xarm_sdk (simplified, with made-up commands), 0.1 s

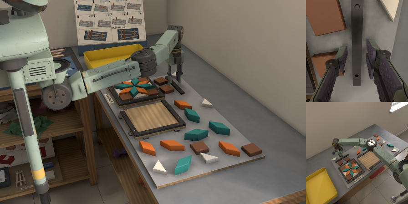R 836 269 52, 0 0 -100, 100 1 0, 34. Base. Camera 128 -1296 886, 31 81 -49, 93 -36 -1
arm.set_servo_cartesian([836.4, 269.1, 51.9, -179.9, 0.1, 90.3])
arm.set_gripper_position(238)
base.move(0.0, 0.0, 0.0)

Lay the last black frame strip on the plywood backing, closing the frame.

arm.set_servo_cartesian([836.4, 268.8, 38.8, -179.9, 0.1, 90.3])
